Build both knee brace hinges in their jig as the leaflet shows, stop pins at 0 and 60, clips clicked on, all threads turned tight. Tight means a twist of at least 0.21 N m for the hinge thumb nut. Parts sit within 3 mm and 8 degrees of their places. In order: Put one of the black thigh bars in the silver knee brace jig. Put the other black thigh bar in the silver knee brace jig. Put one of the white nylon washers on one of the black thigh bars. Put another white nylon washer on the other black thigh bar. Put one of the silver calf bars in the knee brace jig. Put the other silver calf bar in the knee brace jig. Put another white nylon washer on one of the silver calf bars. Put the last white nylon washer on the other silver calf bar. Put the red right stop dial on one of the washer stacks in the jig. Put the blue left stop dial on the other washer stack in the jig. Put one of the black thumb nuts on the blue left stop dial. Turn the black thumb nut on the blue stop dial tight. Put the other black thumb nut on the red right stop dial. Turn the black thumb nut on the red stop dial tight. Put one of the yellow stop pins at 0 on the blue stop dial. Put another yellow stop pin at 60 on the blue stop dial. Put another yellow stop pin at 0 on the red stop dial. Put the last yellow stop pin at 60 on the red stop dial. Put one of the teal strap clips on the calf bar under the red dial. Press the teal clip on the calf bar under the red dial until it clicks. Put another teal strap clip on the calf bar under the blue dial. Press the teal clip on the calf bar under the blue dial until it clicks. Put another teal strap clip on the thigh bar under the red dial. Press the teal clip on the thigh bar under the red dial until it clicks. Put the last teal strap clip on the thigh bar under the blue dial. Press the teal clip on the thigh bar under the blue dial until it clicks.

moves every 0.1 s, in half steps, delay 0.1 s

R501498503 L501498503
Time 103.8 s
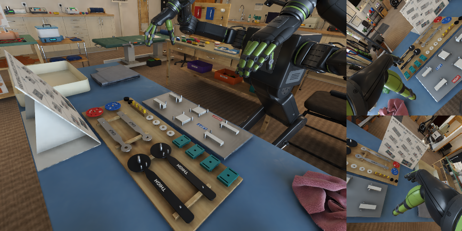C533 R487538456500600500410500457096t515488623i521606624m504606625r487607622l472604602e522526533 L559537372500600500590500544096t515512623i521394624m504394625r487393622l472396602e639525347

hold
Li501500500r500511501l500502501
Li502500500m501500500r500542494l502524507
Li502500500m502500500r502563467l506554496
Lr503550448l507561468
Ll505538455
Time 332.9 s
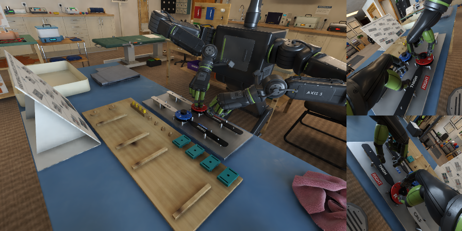C533 R534594422501600499460500408027t516526624i524566625m506569625r490543556l478542552e483520485 L548593398478594525597524497024t515473625i524433625m506433625r490460566l479461560e655549364

Ri500504500m500502500r500499503l501499504
Rr500498506l501497504
Rt499500500l501499504
Rr499500503l501499503
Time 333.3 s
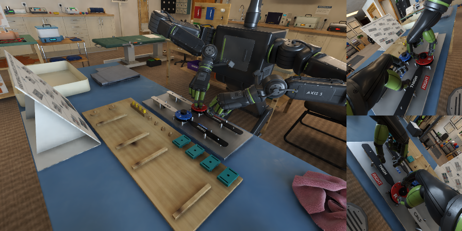C533 R534594422501600499460500408033t515523624i524570625m506571625r490540563l479539557e483520485 L548593398478594525597524497024t515473625i524433625m506433625r490460566l479461560e655549364

Rr500500502l500500502
Rr500500502
hold
R501492503t500496500i500504500m500503500
R501484503
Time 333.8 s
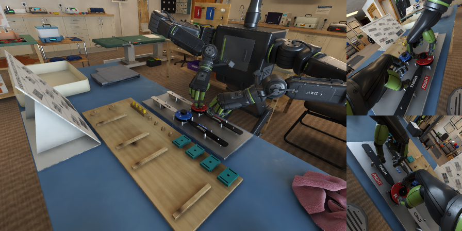C533 R534594422501600499460500408034t515522624i524571625m506572625r490541565l479539559e483520485 L548593398478594525597524497024t515473625i524433625m506433625r490460566l479461560e655549364

R499476504
R499468504
R501470503
R501480503
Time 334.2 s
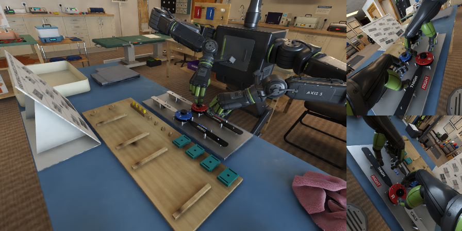C533 R534588423501600499460500408040t515519624i524574625m506574625r490541565l479539559e483516487 L548593398478594525597524497024t515473625i524433625m506433625r490460566l479461560e655549364

R501490503
R499494502
hold
hold
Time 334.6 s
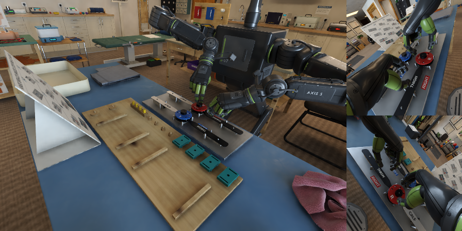C533 R534587422501600499460500408040t515519624i524574625m506574625r490541565l479539559e483516487 L548593398478594525597524497024t515473625i524433625m506433625r490460566l479461560e655549364

hold
Rt500499501i500502501
Rt500493501i498510502m499491497
Rt500482502i496520502m499478480
Rt500474499i494522499m500471461
Rt500477497i494520496m501481456
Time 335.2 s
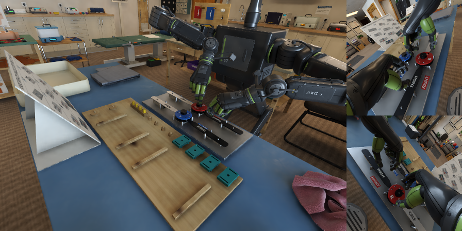C533 R534587422501600499460500408055t515502626i520594627m505551603r490541565l479539559e483516487 L548593398478594525597524497024t515473625i524433625m506433625r490460566l479461560e655549364

Ri495512497m501493472
hold
Rt501498500m500500497
hold
hold
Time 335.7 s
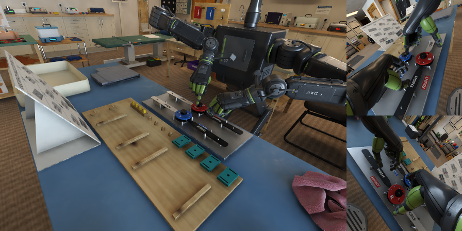C533 R534587422501600499460500408071t515488623i515606624m506544575r490541565l479539559e483516487 L548593398478594525597524497024t515473625i524433625m506433625r490460566l479461560e655549364

hold
hold
R487498501500506500500t500511501i500483502 L502482501498490495500t500512500i500488500m500488500
R473500498499512502500 L504466495496480490500t500524500i500477500m500478500
R454500497499514502500t499514501i500486501 L506454479494474489500t500521500m500479500
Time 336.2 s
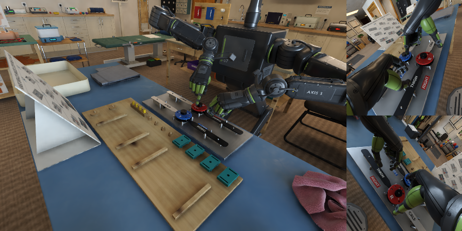C533 R532587422501600499457500410060t516494624i515595626m506544575r490541565l479539559e483516488 L548590398479595523598521502037t515479625i524427626m506427626r490460566l479461560e654548363

R440500493499514502500t499512500i500490500 L512448460494474489500
R426500492499516502500t500512500i500490500 L522448435496474490500
R414502489497516501500t500512500i500490500 L527454416496474490500
R410502488497514501500t500511500i500489500e483506543 L531462407494476489500
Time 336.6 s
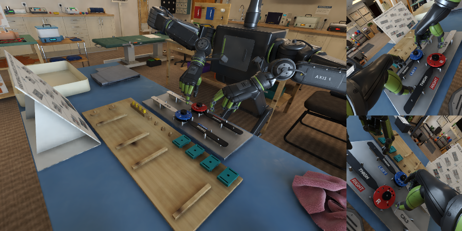C533 R518588420499600499447499415037t515509625i515581626m506544575r490541565l479539559e479518496 L552580386483597516597514521070t515496625i524411625m506410626r490460566l479461560e658543365

R409502489499514502500t500510500i500488500e488504534 L532468405494476489500
R409500489499514502500t500509500i500493500e491506529 L530470404494474489500
R409502489497514501500t500509500i500494500e492510525 L531470402494474489500
R409502489497514501500t501502499i501493498m500500499 L530470404494474489500
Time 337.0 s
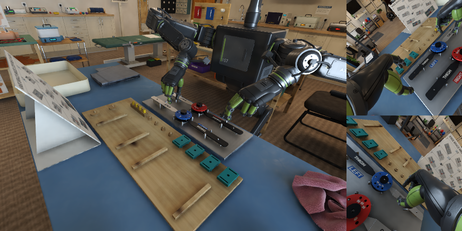C533 R498589417498600498438498421019t515522625i515569626m506544574r490541565l479539559e477519503 L559574364488599509592507539071t515496625i524411625m506410626r490460566l479461560e662541367

R410502488499514502500t500503500i500497500m500500499 L530472404494474489500
R412504488499514502500t500504499i500495499 L528472408494476489500
R419508491497514501500t501512497i501490497m500500498r500500498l500501498 L528474414494476489500
R438514494497516503500t500502500i500502500m500500501r500500501l501500500 L522478429494474489500
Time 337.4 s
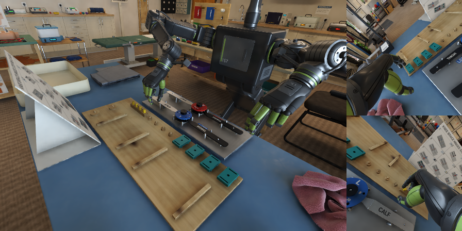C533 R478590414498600498430497428011t515527624i516563625m506544573r490541565l479539559e476522505 L565568343495600504584502555071t515496625i524411625m506410626r490460566l479461560e660540366

R460518497499514504500 L518482445494476489500
R481516499499508502500i499507502l500500501 L512486466494484493500e488494491
R493512501 L507490483e494494498
R501506503t500499500 L502494494498500499500e496498499
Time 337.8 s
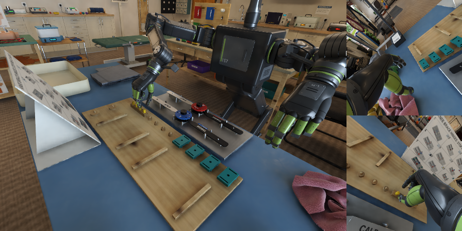C533 R470594413496600498425496434011t515528624i515566625m506544574r490541566l479539559e476524503 L569565332501600500575499566071t515496625i524411625m506410626r490460566l479461560e658539364

Le499500497
hold
hold
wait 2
L501498503
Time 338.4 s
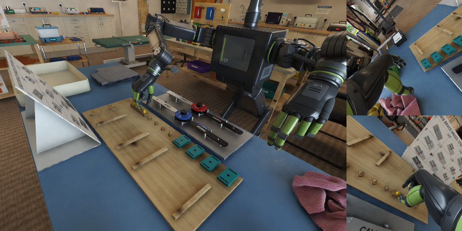C533 R471595413496600498425495434012t515528624i515566626m506544574r490541566l478539559e476524503 L569565331501600500575499566071t515496625i524411625m506410626r490460566l479461560e657539364

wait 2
R501506503
R501514503
R501518503498500499500
R499518502
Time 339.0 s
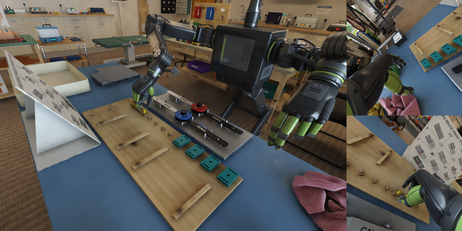C533 R471597413496600497425495434012t515528624i515566626m506544574r490541566l478539559e475526503 L569565331501600500575499566071t515496625i524411625m506410626r490460566l479461560e657539364

R499516504
R499510502
R501504503
hold
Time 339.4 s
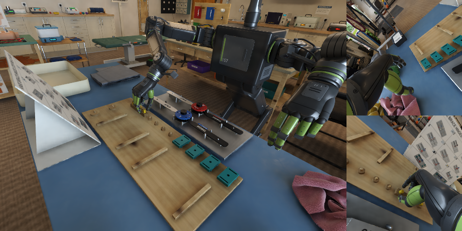C533 R471600413496600497425495434012t515528624i515566626m506544574r490541566l478539559e475528502 L569565331501600500575499566071t515496625i524411625m506410626r490460566l479461560e657539364

hold
Rt500504500i500494500
hold
Rt500504500i500494500
Rt500504500i501494500
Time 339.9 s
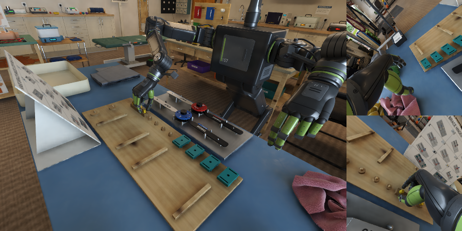C533 R471600413496600497425495434006t515531624i515561626m506544574r490541566l478539559e475528502 L569565331501600500575499566071t515496625i524411625m506410626r490460566l479461560e657539364

Ri501494500
Rt500503500i501494500
Rt500501500i500496499
Rt500507498i501492497m500500498r500500498l501500499
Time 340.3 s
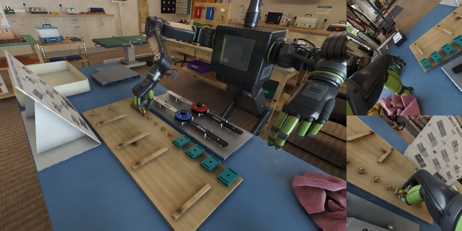C533 R471600413496600497425495434002t515533625i516557627m506544574r490541566l478539559e475528502 L569565331501600500575499566071t515496625i524411625m506410626r490460566l479461560e657539364

Rt501512496i502488495m500500497r500500497l501500497
Rt501513496i502488495m500500497
Rt501514496i502487495m500500497r500500497l501500497
Rm500500497r500500497
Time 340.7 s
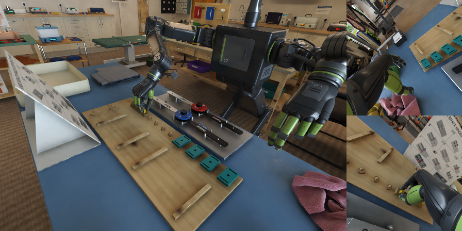C533 R471600413496600497425495434001t515534624i516555625m506544571r490540563l479539557e475528502 L569565331501600500575499566071t515496625i524411625m506410626r490460566l479461560e657539364

Rt502513496m500500497l500500498
Rm500500497r500500497l500500498
hold
R499496502m500500497r500500497l500501498
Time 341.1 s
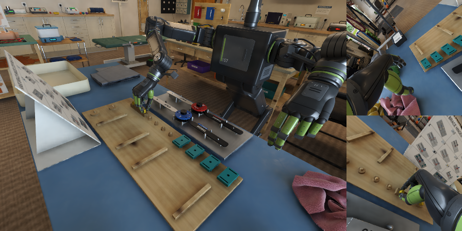C533 R471600414496600497425495434001t515534624i516555626m506544568r491540560l479539554e475528502 L569565331501600500575499566071t515496625i524411625m506410626r490460566l479461560e657539364

R499488502
R501476503m500500497r499501498l500501498
R506458502500496500500
R517446500500492500500
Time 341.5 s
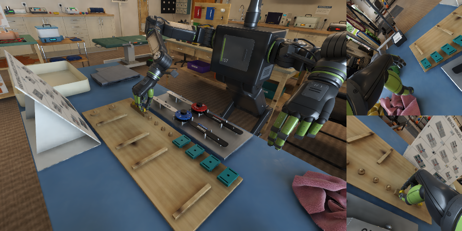C533 R471597413496600497425495434001t515534624i516555626m506544565r490541557l479541552e475525503 L569565331501600500575499566071t515496625i524411625m506410626r490460566l479461560e657539364

R546446497500492500500m500501498r500501499l500501499
R576454494500492500500
R594472490500490500500
R600488488500490500500t502513496r500502499e517480457
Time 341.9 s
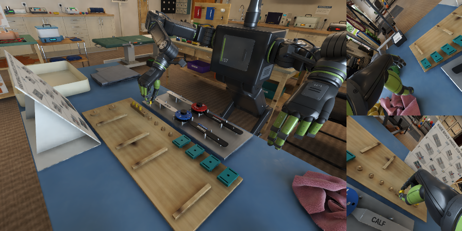C533 R483587412496600496430495429001t515534624i516555626m506545563r490542556l478542551e477520500 L569565331501600500575499566071t515496625i524411625m506410626r490460566l479461560e657539364

R598496487500490500500
R592500492500492500500
R571506494500492500500
R549512496501490498500
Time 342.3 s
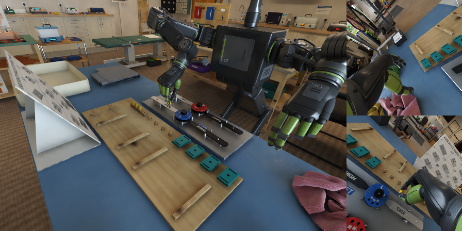C533 R503586409496600496435495425001t515534624i516555626m506545563r490543556l478542551e481517491 L569565331501600500575499566071t515496625i524411625m506410626r490460566l479461560e657539364

R524514499
R506512502498498499500
R499506504
hold
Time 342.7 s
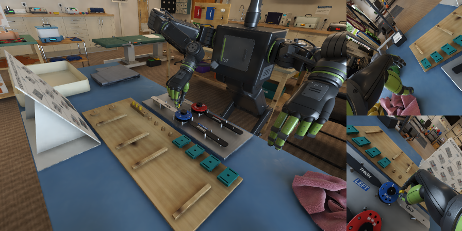C533 R508589408497600496437495422001t515534624i516555626m506545563r490543556l478542551e481519489 L569565331501600500575499566071t515496625i524411625m506410626r490460566l479461560e657539364

hold
hold
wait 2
R500502500502500501500
R500506500506500500500
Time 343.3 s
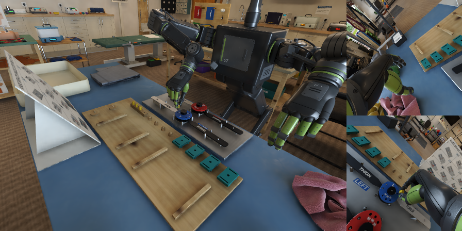C533 R508590408497600496437495422001t515534624i516555626m506545563r490543556l478542551e481519489 L569565331501600500575499566071t515496625i524411625m506410626r490460566l479461560e657539364

R500508500507500499500
R500506500506500500500
R500506500
R499504502
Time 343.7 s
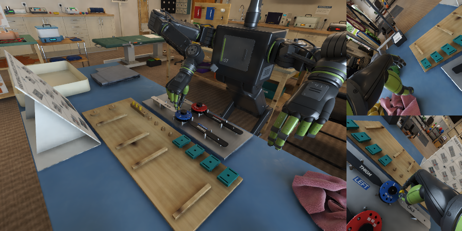C533 R508592408497600501437499422001t515534624i516555626m506545563r490543556l478542551e482520487 L569565331501600500575499566071t515496625i524411625m506410626r490460566l479461560e657539364

R499504504
R499502504
hold
hold
